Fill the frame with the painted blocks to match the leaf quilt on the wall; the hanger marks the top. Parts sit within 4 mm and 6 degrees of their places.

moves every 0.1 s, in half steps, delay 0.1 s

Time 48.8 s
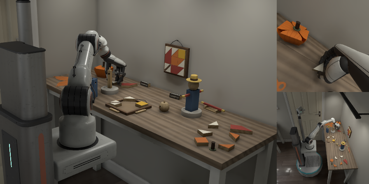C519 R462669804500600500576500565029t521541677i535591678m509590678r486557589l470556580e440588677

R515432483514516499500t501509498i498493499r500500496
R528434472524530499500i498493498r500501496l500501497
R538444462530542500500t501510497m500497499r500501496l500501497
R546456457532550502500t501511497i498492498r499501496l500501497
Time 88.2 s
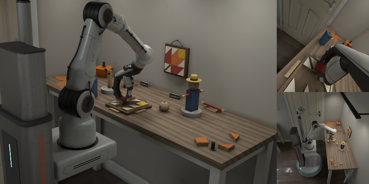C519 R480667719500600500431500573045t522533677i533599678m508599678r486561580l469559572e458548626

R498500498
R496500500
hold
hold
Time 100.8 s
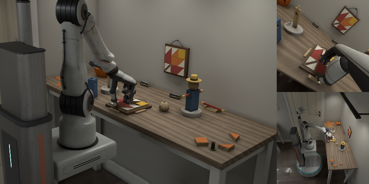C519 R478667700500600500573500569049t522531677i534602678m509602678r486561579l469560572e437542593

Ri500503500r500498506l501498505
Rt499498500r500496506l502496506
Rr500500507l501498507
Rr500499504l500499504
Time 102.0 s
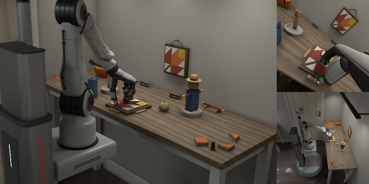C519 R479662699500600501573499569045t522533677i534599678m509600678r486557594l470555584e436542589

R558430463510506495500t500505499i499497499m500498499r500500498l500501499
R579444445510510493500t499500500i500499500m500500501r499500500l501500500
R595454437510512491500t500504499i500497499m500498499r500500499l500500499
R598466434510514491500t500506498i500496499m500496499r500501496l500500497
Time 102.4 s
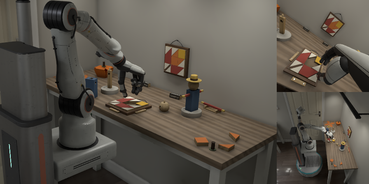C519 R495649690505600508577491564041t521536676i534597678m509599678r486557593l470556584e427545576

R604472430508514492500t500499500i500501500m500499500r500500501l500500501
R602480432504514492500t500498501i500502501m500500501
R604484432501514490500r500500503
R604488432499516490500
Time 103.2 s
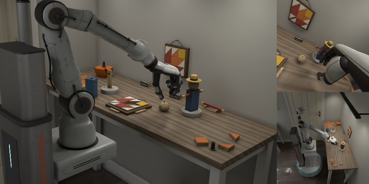C519 R539642662515598511586481547041t521536677i534598678m509598678r486557594l470556585e422543589

R608504430496516498500
R610506430496516498500
R610508428494514500500
R606512430494514502500
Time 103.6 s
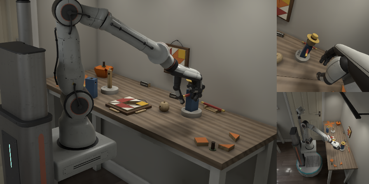C519 R562643648515599508591483538041t521536677i534598678m509598678r486557594l470556585e436541598

R608516430494516504500
R608522432496516504500
R605526436496514506500
R603532436494514508500
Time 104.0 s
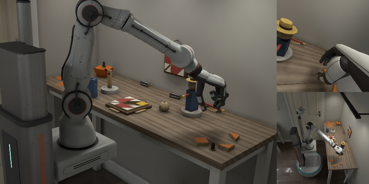C519 R586647633510599504595490529041t521536677i534598678m509598678r486557594l470556585e457544601

R599538440494514508500
R587546447496512508500
R570552458496508508500
R545552473498506506500
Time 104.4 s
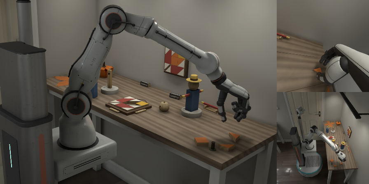C519 R605656622501600501598499521041t521536677i534598678m509598678r486557594l470556585e478551601

R519542489498504502500
R504524496
hold
hold
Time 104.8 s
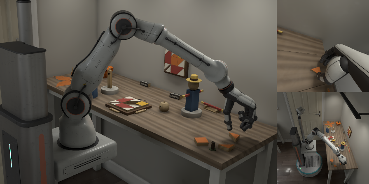C519 R607662620500600500598500519041t521536677i534598678m509598678r486557594l470556585e483554601

hold
hold
hold
R496498502
hold
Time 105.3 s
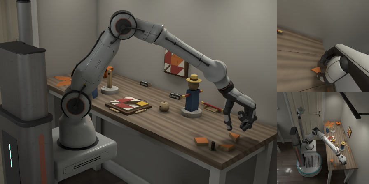C519 R607662620500600500598500519041t521536677i534598678m509598678r486557594l470556585e483553601

hold
R498510498
R498522496
R496532496
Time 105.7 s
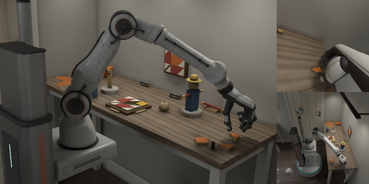C519 R607664620500600500598500520041t521536677i534598678m509598678r486557594l470556585e484554601

R496534498t500504500i500496500m500497500
R498528500t500509500i500491500m500491500
R498518500t500513500i500487500m500488500
Rt500512500i500488500m500488500
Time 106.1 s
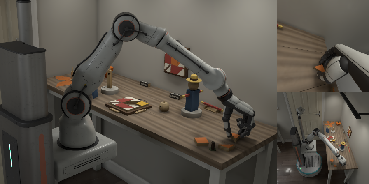C519 R607670620500600500598500519025t522543677i534590678m509590678r486557594l470556585e486555601

Rt500502499i500498499m500499499r500500499l500500499
Rt501506497i499499498m500499498r500500496l500500497
Rt501511496i498497498m500498497l501500496
Rt501510497r500500496l501501496
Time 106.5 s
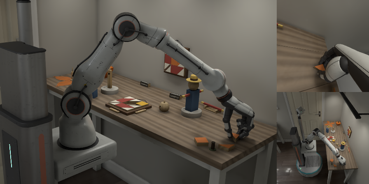C519 R607671620500600500598500519022t522546676i534589678m509589678r486557591l470556582e486556601

Ri499494499m500495499r500500496l501501496
R498494500m500495498r500500496l501501496
R498474500i499494498r500501496
R496446502500500498500r500501496l500501497
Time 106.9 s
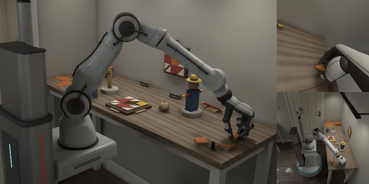C519 R607669620500600500598500519021t522546676i534588678m509588677r486557586l470557578e485555601

R481422511501494488500
R461410522503488480500m500496499r499501496l500501497
R450426529503486478500
R450448533503486480500r499501497l500501497
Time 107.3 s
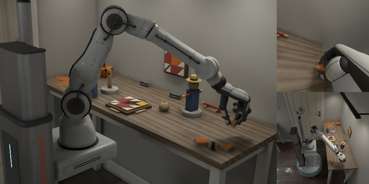C519 R601652624513599502596487526021t522546676i534588678m509588677r486558582l470558574e470547601

R452464533503484482500
R454470531503484484500r500502498l500501498
R456476529501486488500
R456480529501486488500
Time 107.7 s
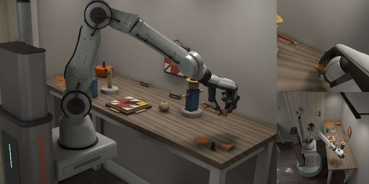C519 R591645631525597505590475536021t522546676i534588678m509588678r486560580l469559572e457543600

R454482531501486488500
R448484533503484488500
R442482539503480488500
R427482550501474484500
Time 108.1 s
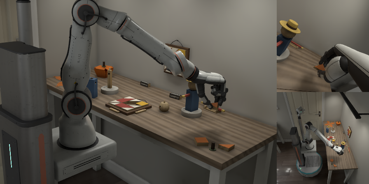C519 R581641639535593510581465546021t522546676i534588678m509588678r486560579l469559572e445542599

R409482563501470482500
R398484572501466484500
R394486578501464488500
R394492580500462494500
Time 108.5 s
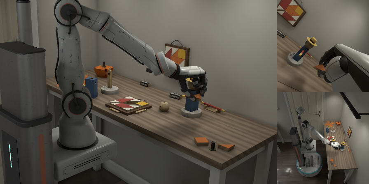C519 R560636654544588519563455563021t522546676i534588678m509588678r486560579l469559572e429542596

R396498580498462500500
R396502580496462504500
R398504580494462506500
R398510580493462510500
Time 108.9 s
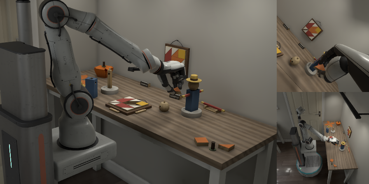C519 R537636672538589526543458580021t522546676i534588678m509588678r486560579l469559572e419544590

R402514580489462515500
R402520582485462519500
R402528582481462521500
R408538577477464521500
